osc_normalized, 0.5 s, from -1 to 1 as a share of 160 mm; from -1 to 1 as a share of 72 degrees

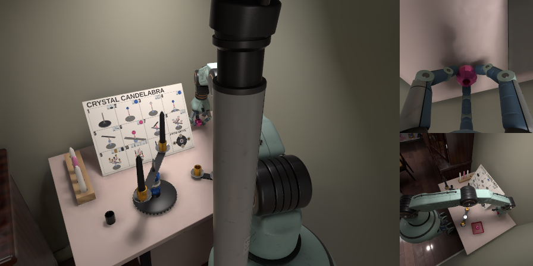R 577 -390 43, 8 -6 -100, 89 46 5, 36, tips 0 -25 146, 23 13 146, -22 13 146. Base. Camera -165 403 769, 54 -59 -59, -70 -71 7

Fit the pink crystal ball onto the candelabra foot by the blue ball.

[-0.445, 0.227, 0.398, 0.000, 0.000, 0.000, 0.71, 0.000, 0.000, 0.000, 0.000, 0.000, 0.000, 0.000, 0.000, 0.000, 0.000, 0.000, 0.000]
